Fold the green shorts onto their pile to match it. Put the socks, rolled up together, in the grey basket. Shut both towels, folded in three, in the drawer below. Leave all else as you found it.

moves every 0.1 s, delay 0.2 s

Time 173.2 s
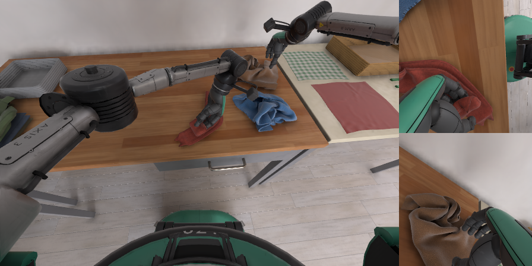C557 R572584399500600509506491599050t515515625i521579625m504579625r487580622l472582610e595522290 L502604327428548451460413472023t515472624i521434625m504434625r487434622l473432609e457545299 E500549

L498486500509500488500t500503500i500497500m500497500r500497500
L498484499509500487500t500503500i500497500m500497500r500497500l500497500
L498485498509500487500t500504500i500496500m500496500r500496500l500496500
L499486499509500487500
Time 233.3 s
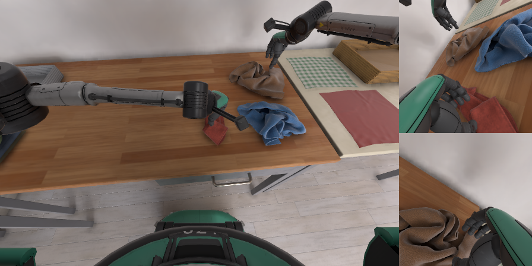C557 R572584399500600509506491599050t515515625i521579625m504579625r487580622l472582610e595522290 L514598328501599512446511417036t515479624i521428626m504428625r488428622l472425610e416541295 E500549

L497504485502511494500
L498504488502508496500
L499503492501505497500
L500502497500503498500
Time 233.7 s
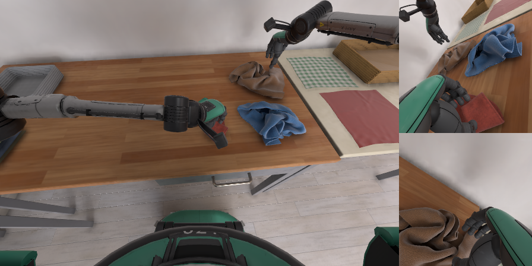C557 R572584399500600509506491599050t515515625i521579625m504579625r487580622l472582610e595522290 L513599321513598515433520429036t515479624i521428626m504428625r488428622l472425610e406544289 E500549

hold
L500500500
hold
hold
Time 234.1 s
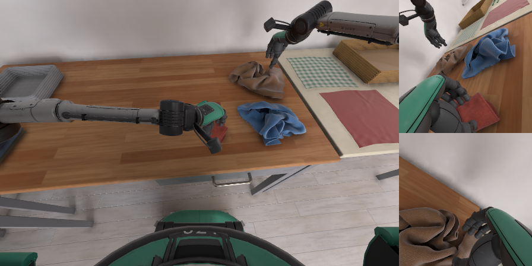C557 R572584399500600509506491599050t515515625i521579625m504579625r487580622l472582610e595522290 L513600320515598515431521431036t515479624i521428626m504428625r488428622l472425610e405544288 E500549

L500501500
L500503500i500499500r500499500
L499506499
L499508499m500499500l500499500
L499510499
L499511499500501501500
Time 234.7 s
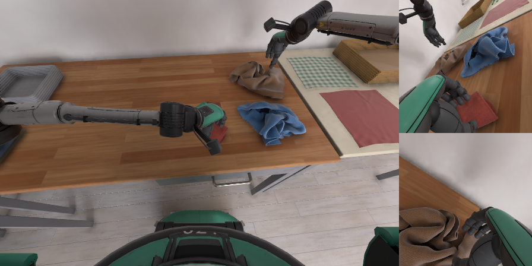C557 R572584399500600509506491599050t515515625i521579625m504579625r487580622l472582610e595522290 L513602320515598515431521431036t514479624i521427626m504428625r488427622l472425610e404545288 E500549

L499510499
L500508500t501501500
L500506500
L500505500t500501500
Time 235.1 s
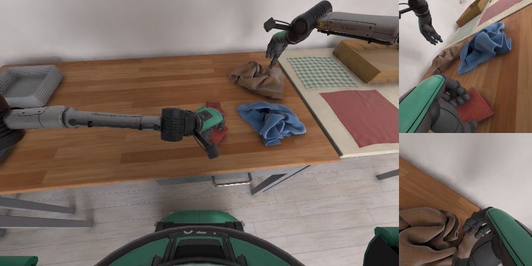C557 R572584399500600509506491599050t515515625i521579625m504579625r487580622l472582610e595522290 L513606319514598515430520431037t515479624i521427626m504427625r488427622l472425610e405548287 E500549

hold
hold
hold
hold
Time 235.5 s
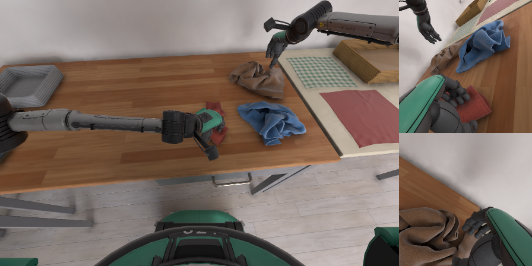C557 R572584399500600509506491599050t515515625i521579625m504579625r487580622l472582610e595522290 L513608319514598515430520431038t515480624i521427626m504427625r488427622l472425610e405548287 E500549

hold
L500500500
L500501500
L500502500
L500502500
L500502500
L500502500
L500502500
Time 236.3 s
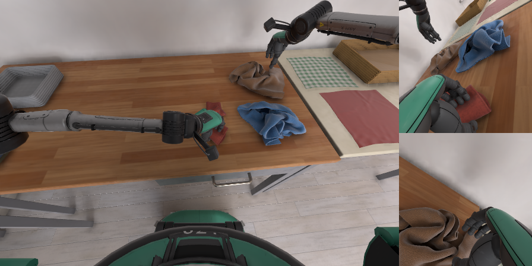C557 R572584399500600509506491599050t515515625i521579625m504579625r487580622l472582610e595522290 L513608320514598515430520431038t515480624i521427626m504427625r488427622l472425610e405549287 E500549

Li500499500
L501501500
hold
L500501500
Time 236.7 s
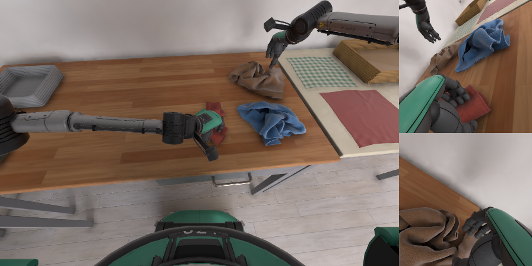C557 R572584399500600509506491599050t515515625i521579625m504579625r487580622l472582610e595522290 L513609320514598515430520431038t515480624i521427626m504427625r488427622l472425610e405549287 E500549

Lm500499500
Li500500499
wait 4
L500501500m500499501
L500502500i500499501
hold
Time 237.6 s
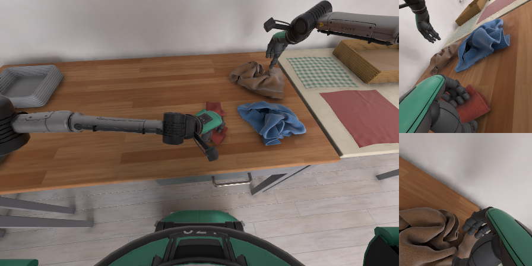C557 R572584399500600509506491599050t515515625i521579625m504579625r487580622l472582610e595522290 L513610320514598515431521431038t515480624i521427625m504427625r488427622l472425610e405550287 E500549

Li500500501
L501502500
hold
hold
L500502500t501500500m499499500
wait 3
Lm500499501
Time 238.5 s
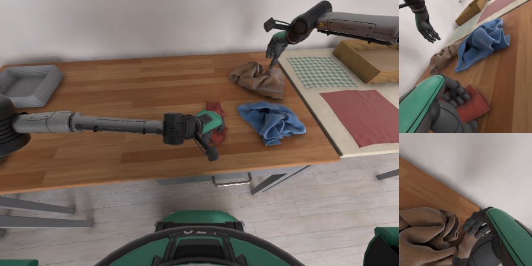C557 R572584399500600509506491599050t515515625i521579625m504579625r487580622l472582610e595522290 L513610320514598515430521431038t514480624i521427626m503426625r488427622l472425610e405550287 E500549

hold
L500502500500500499500t501499500i500502499m501500500r500503500l500503500
L501502500501500498500t501495499i500505499m501502499r500506500l501506499
L501502501502500498500t501490498i500507499m500503499
L501501501503500498500t501485497i500508499m500504499l500503500
L500500500503500497500t501489498r500502500l500502500
L500501500503500497500t501489498i500507499m500504500r500503500l500502500
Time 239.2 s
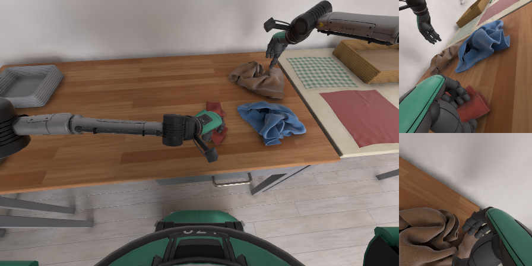C557 R572584399500600509506491599050t515515625i521579625m504579625r487580622l472582610e595522290 L513610320517597517431524432028t515473623i521431625m504429624r488432622l473430609e405551286 E500549

L500502501503500497500i500507499m500504500r500504500l500503500
L500501501503500497500t500493499i500507499m500504500r500504500l500503500
L500501500503500497500t500494499i500507499m500504500r500504500l500504500
L501502500503500497500m500504500r500504500l500504500
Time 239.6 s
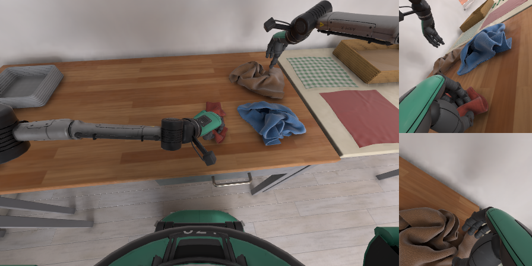C557 R572584399500600509506491599050t515515625i521579625m504579625r487580622l472582610e595522290 L514610321521595521432530433012t516462621i521437624m504433624r488435622l472433609e403554284 E500549

L501502501502500497500t501494498i499507498m500504499r500504500l500504500
L500501501502500497500t501493498i499507498m500504499r500504500l500503500
L500501501503500497500m500504499l500503500
L501502501503500497500i500507498
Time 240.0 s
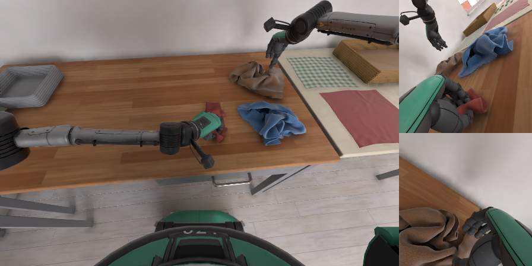C557 R572584399500600509506491599050t515515625i521579625m504579625r487580622l472582610e595522290 L514610321525594525433535434008t516461621i521439625m504436624r488438622l472437609e403556282 E500549

L500502501502500498500t501493498r500502499
L500501500t501492498i500508498m500503500r500502499l500501500
L500501500
Lm500504499r500502500l500501500
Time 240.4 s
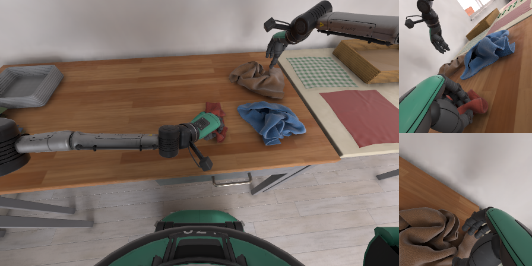C557 R572584399500600509506491599050t515515625i521579625m504579625r487580622l472582610e595522290 L515610321529592528435540436007t516461622i521440625m504438624r488441622l472440609e402558281 E500549

L500502501t501491497i500509498r500503500l500502500
Lm501504499
Lt501490497i499509497
L500502500i499509497m500505499r500503500l500501500
Ll500501500
Lt501489496i500510497
Ll500501500
Lr500502499
Lt501488496
hold
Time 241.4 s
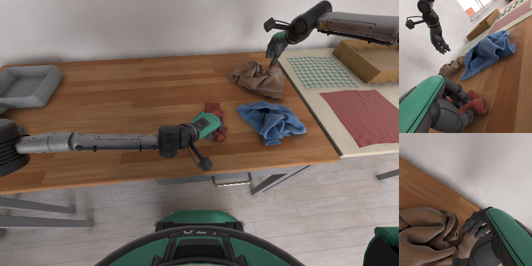C557 R572584399500600509506491599050t515515625i521579625m504579625r487580622l472582610e595522290 L515610322529591529435541436005t516461623i522441626m503440625r487444622l472444609e402558280 E500549

L500500500500500500500m501505499r500502499l500501500
L500499501499499501500
L500498502498498502500i499511496
L501494503496496503500m500505498r501502500
L502489504494495504500
L502486506493493506500
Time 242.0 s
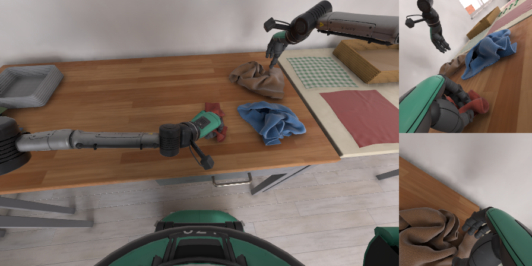C557 R572584399500600509506491599050t515515625i521579625m504579625r487580622l472582610e595522290 L515609322527592527435538434005t516461623i522441626m504441626r487445622l472445609e402558281 E500549

L502486507493492507500t501487495
L502488507492492507500l500501500
L502491506491492506500
L502492506490492505500
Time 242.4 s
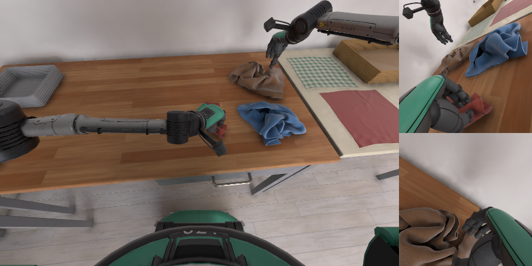C557 R572584399500600509506491599050t515515625i521579625m504579625r487580622l472582610e595522290 L515604324515597518440523423005t516461623i522441625m504441625r488447622l472445609e408552288 E500549

L502494507490492505500e516489512
L503494507490492505500r500501500e517489512
L503495508491491505500
L502495508491491505500
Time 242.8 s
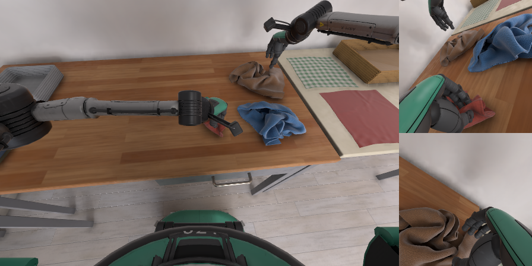C557 R572584399500600509506491599050t515515625i521579625m504579625r487580622l472582610e595522290 L516601327506600505449507414005t515461623i522442625m504441625r488447622l472446609e415548293 E500549

L502496507491492505500
L502497507490492505500
L502498508490492505500
L502498508491491505500
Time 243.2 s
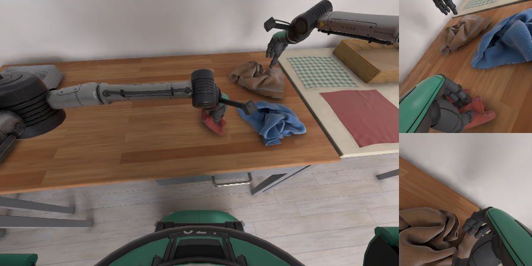C557 R572584399500600509506491599050t515515625i521579625m504579625r487580622l472582610e595522290 L516600329499600493459493409005t515461623i522442625m504441625r488447622l472446609e420546296 E500549

L502498508491491505500i499510497
L501499507490492504500
L501500507490492503500m500505498
L501501508490492502500t502486495
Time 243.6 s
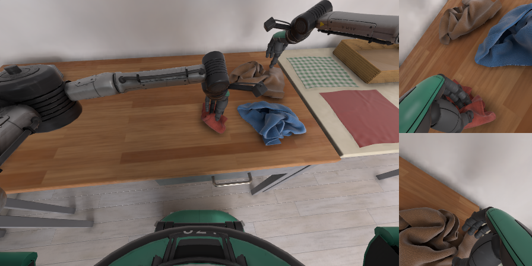C557 R572584399500600509506491599050t515515625i521579625m504579625r487580622l472582610e595522290 L517599333494597476473475407005t515462623i521442625m504442625r488447622l472446609e430545299 E500549

L501501508489492501500
L501501508489491501500i499510496r500501499
L500502508490491501500t502485495
L501503508490492501500e514498501
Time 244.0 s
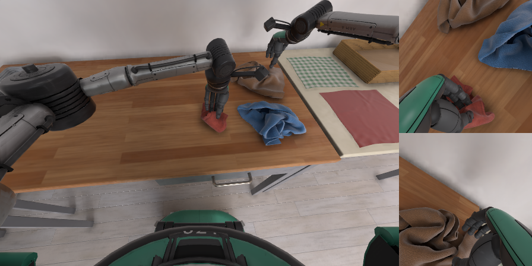C557 R572584399500600509506491599050t515515625i521579625m504579625r487580622l472582610e595522290 L517600335495592462483461409004t515462623i521443625m504442625r488447622l472446609e435545299 E500549

L501503508490492501500
L501504508490491501500l501501500
L500505508490491501500i499510497r500501500
L500505508490492501500
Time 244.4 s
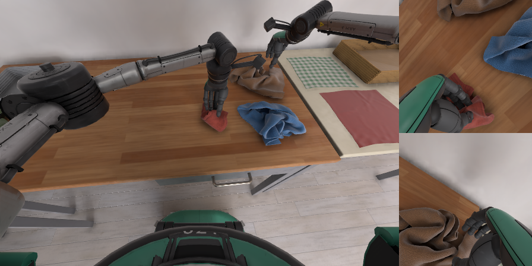C557 R572584399500600509506491599050t515515625i521579625m504579625r487580622l472582610e595522290 L518601338499585447495447415004t514462624i521443625m504442625r488448621l472446609e441545300 E500549

L500504507491493501500
L501503505493495500500t503484494m501505498
L500502503496496500500
L500501502498498500500r500501500
